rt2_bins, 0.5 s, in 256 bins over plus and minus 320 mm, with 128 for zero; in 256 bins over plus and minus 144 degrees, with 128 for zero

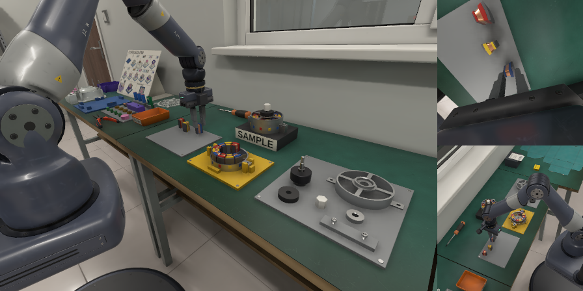R 496 236 49, 0 -1 -100, 99 15 0, 23. Base. Camera 174 -464 343, 44 78 -45, 85 -52 -6

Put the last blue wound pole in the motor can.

0 129 103 149 128 128 126 255 128 128 128
